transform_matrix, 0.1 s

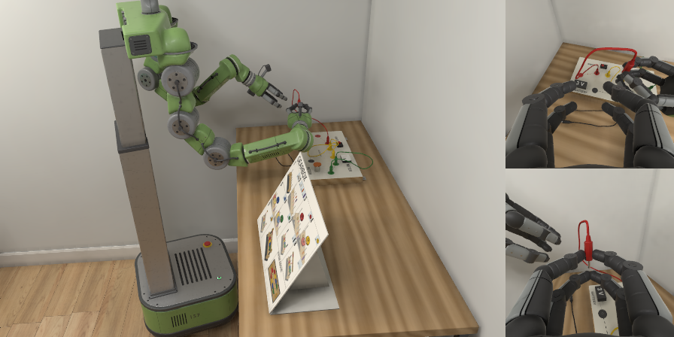R 548 -113 228, 37 93 3, 93 -37 0, 7, tips 18 -12 146, 18 11 146, -18 6 146, -18 -5 146. L 491 -35 254, 76 -3 -64, -4 -100 0, 39, tips 19 27 146, 18 -28 147, -18 -28 147, -18 28 146. Base. Camera -102 -1689 980, 23 83 -51, 95 -30 -5
right matrix: -0.010 0.931 0.366 0.548 -0.025 -0.366 0.930 -0.113 1.000 0.001 0.027 0.228; gripper: 0.007; thumb: 0.018 -0.012 0.146; index: 0.018 0.011 0.146; middle: -0.018 0.006 0.146; ring: -0.018 -0.005 0.146
left matrix: 0.644 -0.043 0.764 0.491 -0.026 -0.999 -0.034 -0.035 0.764 0.002 -0.645 0.254; gripper: 0.039; thumb: 0.019 0.027 0.146; index: 0.018 -0.028 0.147; middle: -0.018 -0.028 0.147; ring: -0.018 0.028 0.146
base: 0.000 0.000 0.000

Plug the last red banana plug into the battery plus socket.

right matrix: 0.015 0.949 0.316 0.524 0.049 -0.316 0.947 -0.103 0.999 0.002 -0.051 0.221; gripper: 0.000; thumb: 0.018 -0.001 0.142; index: 0.018 -0.004 0.140; middle: -0.018 -0.008 0.139; ring: -0.018 0.010 0.138
left matrix: 0.601 -0.069 0.796 0.476 -0.043 -0.998 -0.054 -0.053 0.798 -0.002 -0.603 0.272; gripper: 0.009; thumb: 0.019 0.009 0.140; index: 0.018 -0.002 0.138; middle: -0.018 -0.002 0.138; ring: -0.018 0.002 0.137
